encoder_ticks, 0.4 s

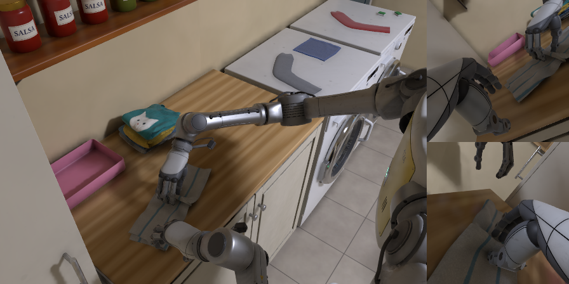R joints 54 22 -44 71 93 -62 -54, 685 38 23, -1 28 -96, -2 96 28, 28, tips 15 29 134, 25 73 135, 7 73 135, -11 74 131. L joints 17 53 -41 133 6 -67 59, 568 230 90, 30 -5 -95, -94 16 -31, 59, tips 13 -13 134, 25 -89 135, 7 -89 135, -12 -89 131. Torso joints 767. Base. Camera 265 660 915, 31 -68 -67, -91 -41 0
2664,2300,1544,2860,3111,1347,1429,28,15,29,134,25,73,135,7,73,135,-11,74,131,2247,2657,1577,3559,2115,1284,2722,59,13,-13,134,25,-89,135,7,-89,135,-12,-89,131,767,0,0,2048

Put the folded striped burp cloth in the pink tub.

2680,2296,1516,2867,3075,1344,1469,55,12,10,133,25,82,135,7,82,135,-11,83,131,2248,2656,1576,3559,2115,1283,2722,59,13,-13,134,25,-89,135,7,-88,135,-11,-89,131,767,0,0,2048
